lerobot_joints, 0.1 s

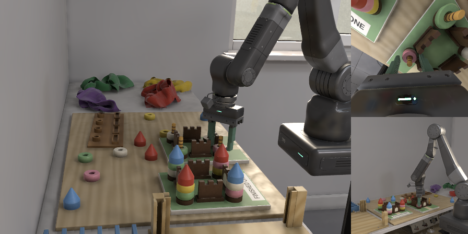R joints -19 37 110 0 33 -26, 434 59 881, 0 0 -100, 71 -71 0, 52. Torso joints 483. Base. Camera 796 1190 1339, -18 -93 -31, -98 18 4
{"j1.pos": -18.8, "j2.pos": 37.2, "j3.pos": 110.2, "j4.pos": -0.1, "j5.pos": 32.6, "j6.pos": -26.2, "grip.pos": 47, "t1.pos": 482.7, "forward.pos": 0.0, "left.pos": 0.0, "turn_left.pos": 0.0}

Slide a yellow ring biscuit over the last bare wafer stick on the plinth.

{"j1.pos": -17.8, "j2.pos": 32.0, "j3.pos": 108.9, "j4.pos": -0.1, "j5.pos": 39.1, "j6.pos": -27.2, "grip.pos": 57, "t1.pos": 482.7, "forward.pos": 0.0, "left.pos": 0.0, "turn_left.pos": 0.0}
